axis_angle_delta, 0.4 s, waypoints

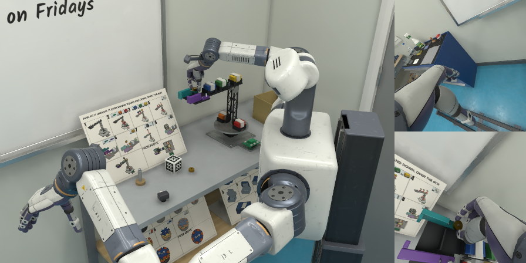R 447 -658 292, 0 0 -100, 67 -74 0, 6, tips 4 31 124, 21 61 125, 7 44 74, -10 41 66, -22 41 60. L 599 309 331, 0 0 -100, -100 0 0, 96, tips 15 12 123, 21 -106 124, 4 -106 125, -13 -107 122, -28 -104 102. Base. Camera 122 1047 1039, 16 -86 -48, -98 -19 1

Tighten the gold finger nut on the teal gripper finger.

right position: -0.1 -0.1 0.1; rotation: -0.10 0.22 -0.97 0.3; gripper: 1.1; thumb: -0.5 -0.2 0.1; index: 0.8 0.2 0.0; middle: 0.0 0.0 0.0; little: 0.0 0.0 0.0
left position: 0.0 0.0 0.0; rotation: 0.72 -0.12 -0.68 0.1
base: 0.0 0.0 0.0
